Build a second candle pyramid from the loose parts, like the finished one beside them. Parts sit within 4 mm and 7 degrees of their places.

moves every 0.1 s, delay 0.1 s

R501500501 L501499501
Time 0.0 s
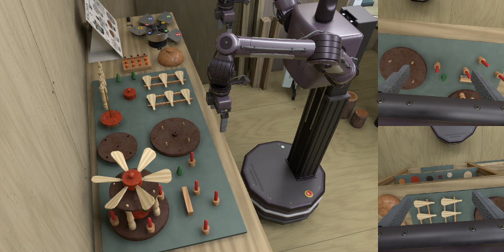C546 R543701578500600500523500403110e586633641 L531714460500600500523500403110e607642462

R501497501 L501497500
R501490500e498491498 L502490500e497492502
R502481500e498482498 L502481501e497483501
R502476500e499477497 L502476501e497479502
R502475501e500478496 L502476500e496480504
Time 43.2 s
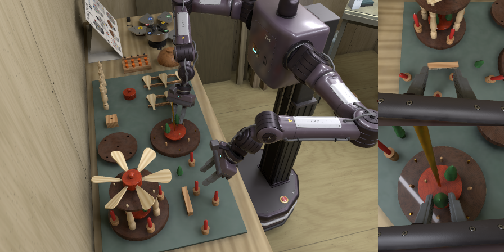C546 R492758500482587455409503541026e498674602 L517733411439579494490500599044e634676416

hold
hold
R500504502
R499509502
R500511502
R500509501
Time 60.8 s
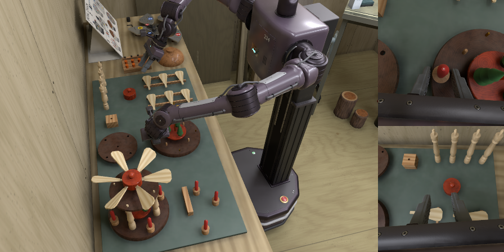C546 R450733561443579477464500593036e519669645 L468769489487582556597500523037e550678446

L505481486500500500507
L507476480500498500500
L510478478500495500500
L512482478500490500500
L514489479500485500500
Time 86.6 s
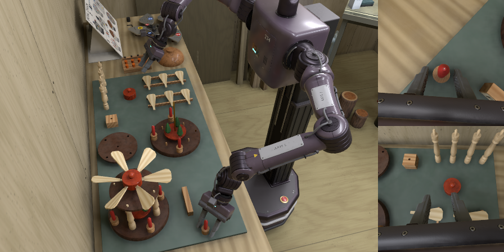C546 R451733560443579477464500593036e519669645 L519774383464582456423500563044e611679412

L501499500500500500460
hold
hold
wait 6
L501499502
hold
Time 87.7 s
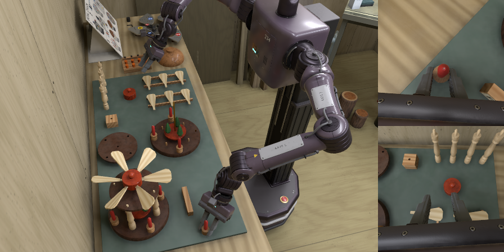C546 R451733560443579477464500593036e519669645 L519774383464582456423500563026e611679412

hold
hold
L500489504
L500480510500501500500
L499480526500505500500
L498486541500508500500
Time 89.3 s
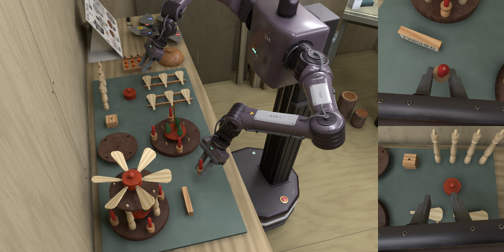C546 R451733561443579477464500593036e519669645 L515759439450582471450500587026e605676413

L498491552501510500500
L499492551500510500500
L498493552500510500500
L498497553500510500500
L498501553500510500500e455499523
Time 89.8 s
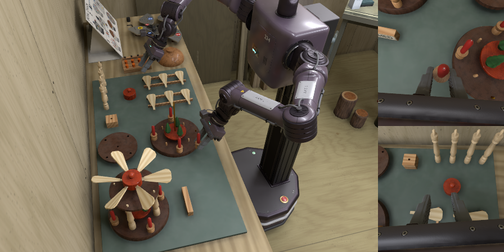C546 R450733561443579477464500593036e519669645 L513755467446582481467500594026e584673418

L498506551501510500500e460500524
L498514546501510500500e467508522
L499519539500509500500
L500518530500507500500
L501513520500505500500
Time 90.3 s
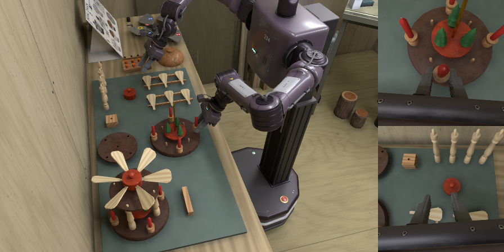C546 R450733561443579477464500593036e519669645 L511760494444582491485500599026e563676431

L502507511
hold
hold
hold
hold
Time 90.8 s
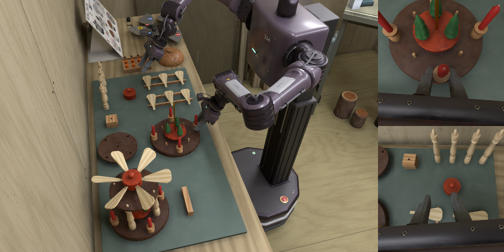C546 R450733561443579477464500593036e519669645 L511764499444582494490500599026e560679434

hold
L501499499
L501499498
hold
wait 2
L502504499
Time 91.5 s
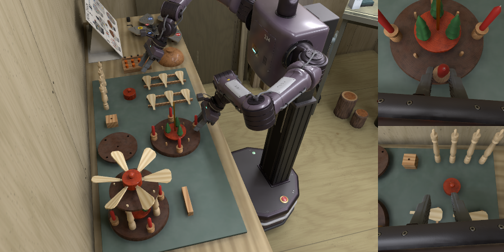C546 R450733561443579477464500593036e519669645 L511764499444582494489501599026e560679434

L502510498500501501500
L501511499
L501509499
L502505499
hold
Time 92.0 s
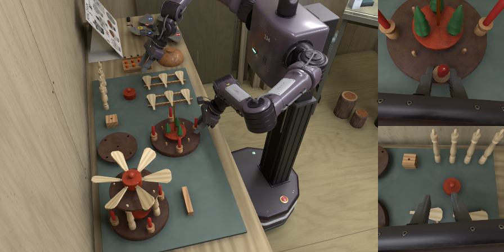C546 R450733561443579477464500593036e519669645 L511768498443582494490500600026e561681433

hold
L502500500500500500511
hold
hold
hold
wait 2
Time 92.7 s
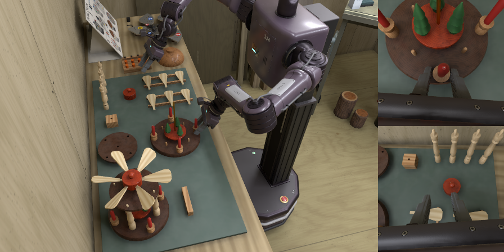C546 R450733561443579477464500593036e519669645 L512769499443582494490500600037e561682433

hold
hold
R492497503500499500504 L509494500
R481494508500498500500 L518488500
R470492513501496499500 L522484495
R462492516501495499500 L522483486
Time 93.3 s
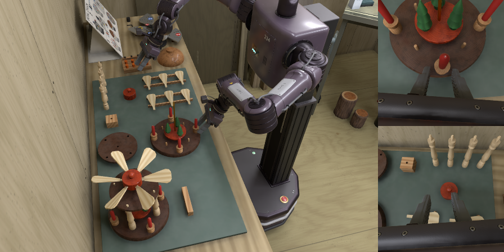C546 R444731563444579476461501592036e519669645 L516766498443582494491500600037e562681432

R458492516500494500500 L519483471
R457494516501494500500 L515484458e557484463
R456496516501494499500 L513484454501500501500e573486463
R457501517501494499500 L512483454
R457506519500495500500 L511483453500500501500
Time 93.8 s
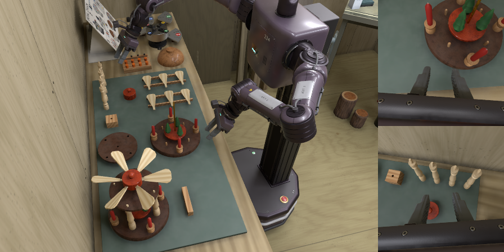C546 R420729572449581471451500587040e515668640 L525757479442581495490500600037e586674417

R457510519500495500500 L509483453
R459511518501495500500 L506483453500500501500
R463511516501496499500 L502483451
R471509512501497499500 L499483450
R480506508500498500500 L497483452499500501500
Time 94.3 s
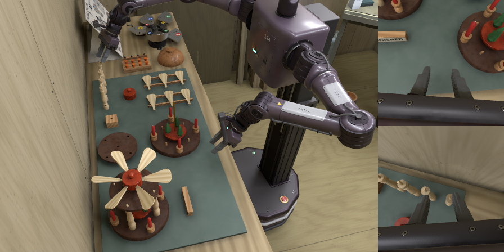C546 R398735582453582467443501582040e505669624 L527747454441581495491499600037e627676414

R491503505500499501500 L494483453
L492483453500500501500
L489483454
L487483455
L487484457500499501500
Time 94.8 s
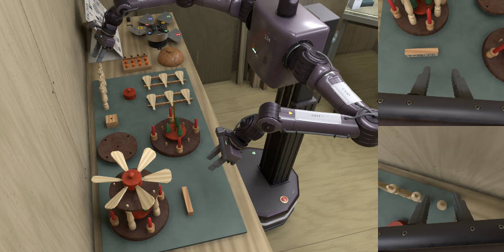C546 R394736583453582466442500581040e502671617 L522738428440580495491499600037e638678417

L488486461
L491488470499500501500
L494491480
L498495490
L500498497
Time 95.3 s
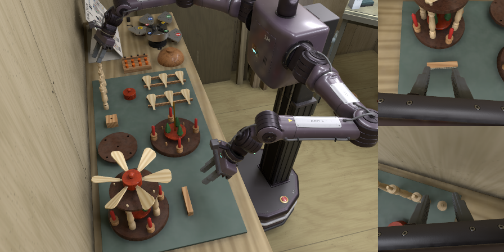C546 R393736583453582466442500581040e502671617 L517732411439579494491500600037e635676416

hold
hold
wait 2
L501500502
hold
hold
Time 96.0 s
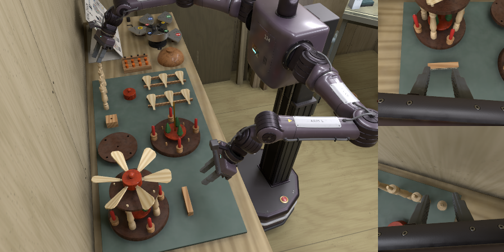C546 R393736583453582466442500581040e502671617 L517733411439579494490500600037e634676416

hold
R502508501
R502517501
R502524501
R502526500 L501499501
R502522500500500500500
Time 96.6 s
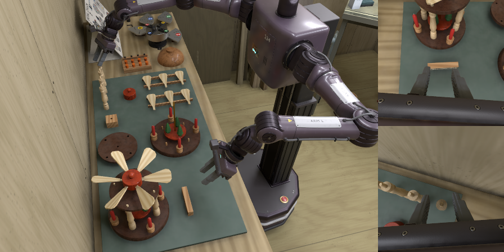C546 R394743583453582466442500581040e501674616 L517733411439579494490500600037e634676416

R502516501
R502508501
hold
hold
R502499501500500500460
R502499501
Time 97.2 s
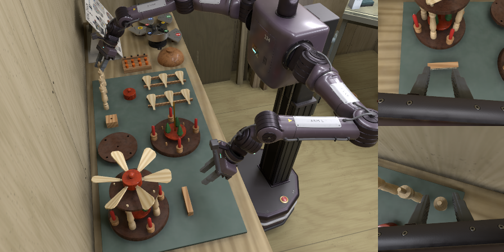C546 R394750583453582466442500581040e501678615 L517733411439579494490500600037e635676416

hold
hold
hold
hold
hold
hold
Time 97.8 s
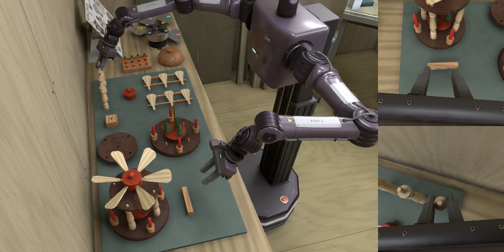C546 R394750583454582466442500581020e501678615 L517733411439579494490500600037e634676416

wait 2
R502488500
R502477500
R503469500500498500500
R503465500500496500500
R503456499500491500500
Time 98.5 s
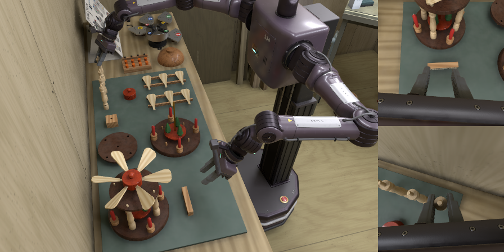C546 R394741583454582465440500580020e501674616 L517733411439579494490500600037e635676416

R506451497500486500500
R517456489500483500500
R529466480500482500500
R539477474500482500500
R544486470500482499500
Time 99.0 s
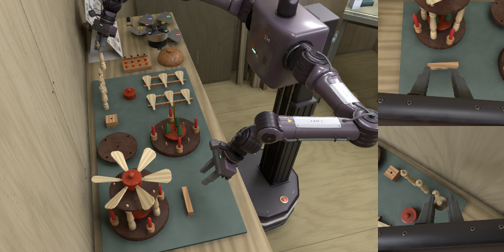C546 R402719577465582454420500560020e503662616 L517733411439579494490500600037e635676416

R547493467500483499500e510492519
R547497465499483500500e509496517
R547500466499484500500e507499513
R547500466500484499500e505499508
R546499465500484499500e502498503
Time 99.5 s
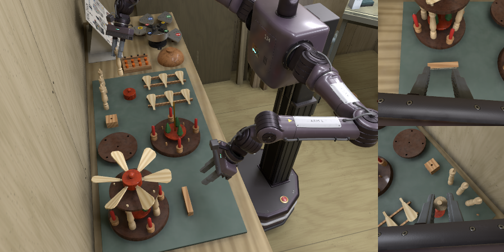C546 R427716559481582446405500532020e509658628 L517733411439579494490500600037e634676416

R544500464500484500500
R542499462499484500500
R541500461499484499500
R538499459500484500500
R535500457500484500500
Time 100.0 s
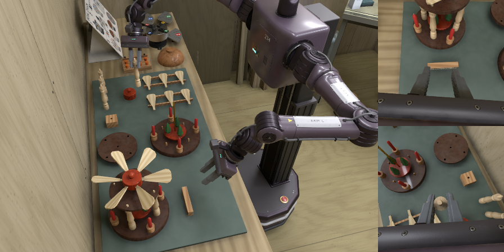C546 R450716538499582443400500502020e509658629 L517733411439579494490500600037e634676416

R533499455500484500500
R530499454500484500500
R528499453499485500500
R526499453499485500500e491492459
R525499453500485500500e493491454
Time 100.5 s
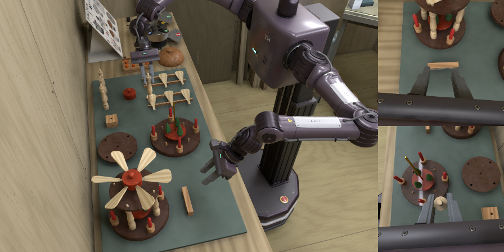C546 R466716512516582445404500473020e504655614 L517733411439579494490500600037e634676416

R524499453500485500500
R525503453500484500500
R524506454499483500500
R522513459499482500500
R519522466499482500500
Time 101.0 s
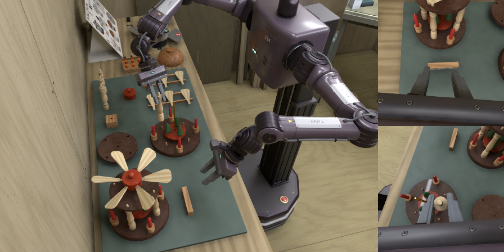C546 R479718485532582453417500444020e502652587 L517733410439579494490500600037e634676416

R513533479500484500500
R507539492500485501500
R503535501499489501500
R502525503499492500500
R501513503
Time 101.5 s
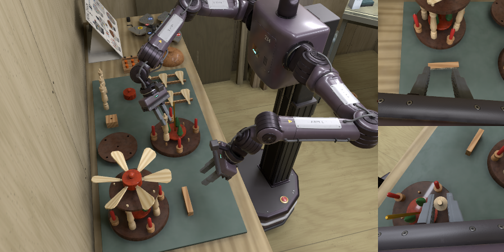C546 R484736477544582463435500424020e505659566 L517733410439579494490500600037e634676416

R502504502
hold
hold
hold
hold
R500499503
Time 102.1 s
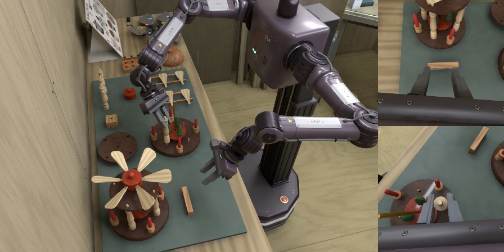C546 R484739477545582464437500422020e505661564 L517733411439579494490500600037e634676416

hold
R501499503
hold
R501499502
hold
R501501502
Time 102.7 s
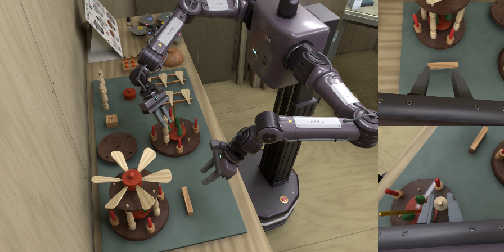C546 R484739478545582464437500423020e505661565 L517733411439579494490500600037e634676416

R500506501500500501500
R500510500
R500510501
R501509502
R501509502
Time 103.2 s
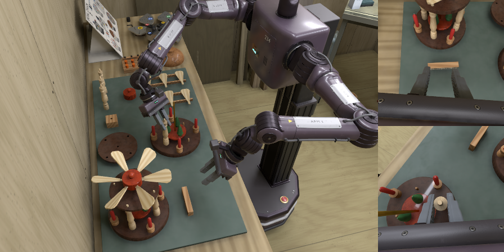C546 R483743477544582464437500422020e505663564 L517733410439579494490500600037e634676416

R501506502
hold
hold
R501501502500500500514
hold
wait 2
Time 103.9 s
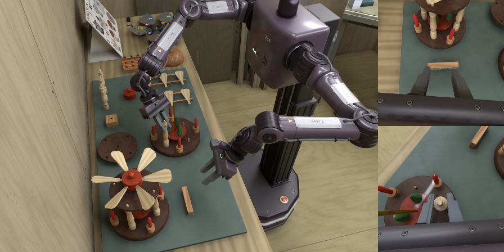C546 R483745477544582464437500422020e505665563 L517733411439579494490500600037e634676416

R501499501
hold
hold
hold
hold
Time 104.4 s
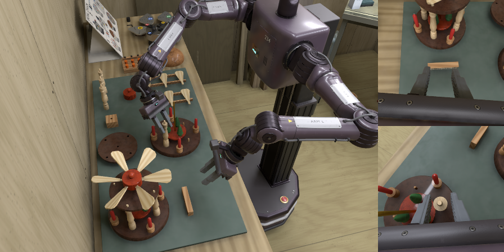C546 R483745477544582464437500422034e505665563 L517733411439579494490500600037e634676416

R494494508
R487488514500500500506
R481484518500502500500
R478485520500504500500
R473488524500509500500
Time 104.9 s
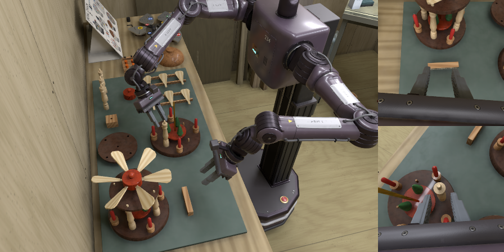C546 R476740482543582463435500424034e504663565 L517733411439579494490500600037e634676416

R470492526500515500500
R468493527500518500500
R468494528500518500500
R467493528500518500500
R468493527500518500500
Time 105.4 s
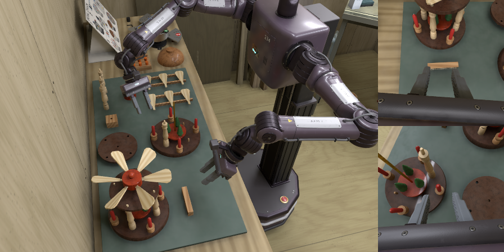C546 R459737496531582452416500446040e501661578 L517733411439579494491500600037e634676416

R467493527500518501500
R467494527500518501500
R467494528500518500500
R467495529500518500500e498509509
R467494528499518500500e498510508
